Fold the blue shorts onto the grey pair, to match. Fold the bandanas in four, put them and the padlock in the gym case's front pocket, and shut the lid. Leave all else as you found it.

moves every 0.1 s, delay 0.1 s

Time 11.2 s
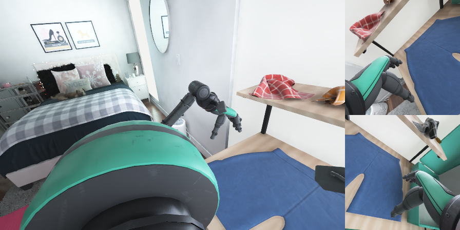C528 R566580259500600500597500526096t515488623i521606624m504606625r487607622l472604602e580526177 L540581357500600501403500474096t515512623i521394624m504394625r487393622l472396602e453583332 E574526

B500500498
B499499494
B499498491
B499497491
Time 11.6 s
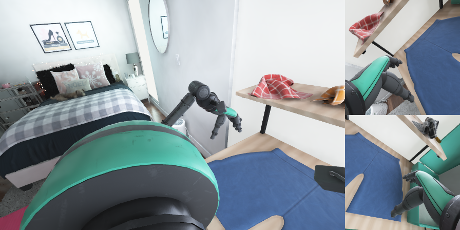C528 R566580259500600500597500526096t515488623i521606624m504606625r487607622l472604602e580526177 L540581357500600501403500474096t515512623i521394624m504394625r487393622l472396602e452583332 E574526

B500500501
E486506
E459518
E423533
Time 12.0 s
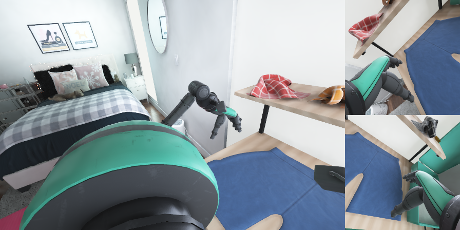C528 R566580260500600500596500527096t515488623i521606624m504606625r487607622l472604602e581525178 L539581358500600501404500473096t515512623i521394624m504394625r487393622l472396602e452582332 E574526

E394546
E379552
E383551
E406541
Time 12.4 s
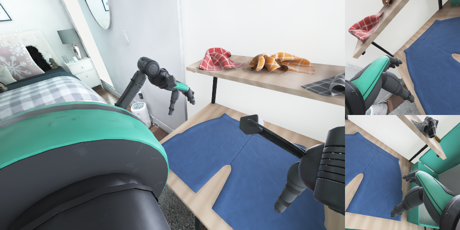C540 R549576284500600500580500560096t515488623i521606624m504606625r487607622l472604602e593521213 L489577366499600500420500440096t515512623i521394624m504394625r487393622l472396602e417578309 E553535

E442525
hold
hold
hold
